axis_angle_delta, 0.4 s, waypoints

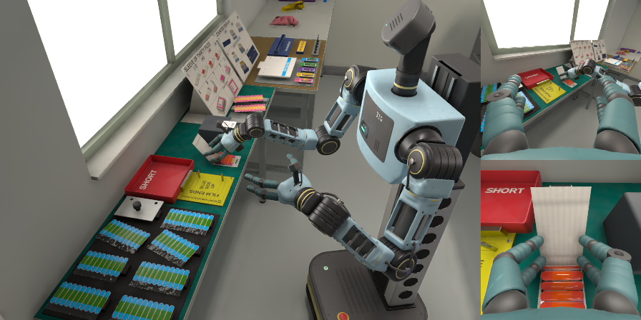R 606 -288 835, 74 -24 -63, -31 -95 0, 50, tips 19 -32 131, 19 34 131, -19 34 131, -19 -32 131. L 451 146 1060, 42 -90 -12, -90 -43 7, 112, tips 19 66 131, 19 -66 131, -19 -66 131, -19 66 131. Base. Camera 591 891 1675, -6 -80 -60, -99 11 -3

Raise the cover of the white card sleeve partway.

right position: -1.1 0.4 0.2; rotation: -0.31 -0.95 -0.01 20.2; gripper: 3.5; thumb: 0.0 1.1 -0.2; index: 0.0 -1.5 -0.3; middle: 0.0 -1.6 -0.3; ring: 0.0 1.6 -0.3
left position: 0.0 0.0 0.0; rotation: -0.01 -0.88 0.48 0.1
base: 0.0 0.1 0.0
